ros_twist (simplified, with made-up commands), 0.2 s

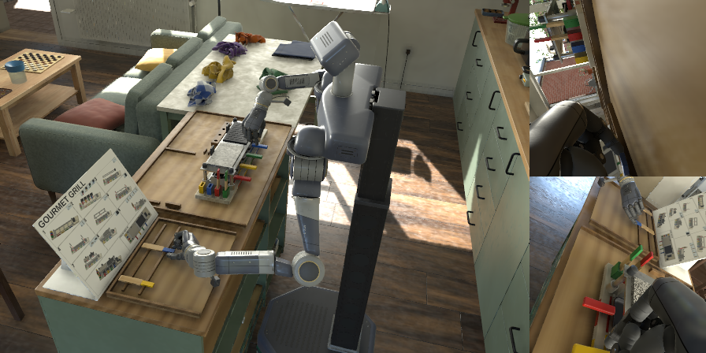R 361 -222 161, 0 0 -100, 26 96 0, 0, tips 21 44 80, 18 45 123, 6 43 75, -10 40 66, -23 39 59. L 490 312 26, 86 -5 -50, 4 100 -4, 12, tips 15 -28 124, 16 -67 125, 6 -43 73, -10 -40 66, -21 -39 60. Base. Camera -85 1356 1154, 20 -79 -58, -96 -27 3

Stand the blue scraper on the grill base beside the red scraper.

right_twist: {linear: {x: 0.000, y: 0.000, z: 0.000}, angular: {x: 0.00, y: 0.00, z: 0.00}}
right_gripper: {position: 0.000}
right_thumb: {thumb_x: 0.000, thumb_y: 0.000, thumb_z: 0.000}
right_index: {index_x: 0.000, index_y: 0.000, index_z: 0.000}
right_middle: {middle_x: 0.000, middle_y: 0.000, middle_z: 0.000}
right_ring: {ring_x: 0.000, ring_y: 0.000, ring_z: 0.000}
right_little: {little_x: 0.000, little_y: 0.000, little_z: 0.000}
left_twist: {linear: {x: 0.003, y: -0.002, z: -0.006}, angular: {x: 0.00, y: 0.00, z: 0.00}}
left_gripper: {position: 0.014}
left_thumb: {thumb_x: 0.000, thumb_y: 0.024, thumb_z: 0.003}
left_index: {index_x: -0.005, index_y: -0.027, index_z: 0.004}
left_middle: {middle_x: 0.000, middle_y: 0.000, middle_z: 0.009}
left_ring: {ring_x: 0.000, ring_y: 0.000, ring_z: 0.009}
left_little: {little_x: -0.001, little_y: 0.000, little_z: 0.009}
cmd_vel: {linear: {x: 0.000, y: 0.000}, angular: {z: 0.00}}
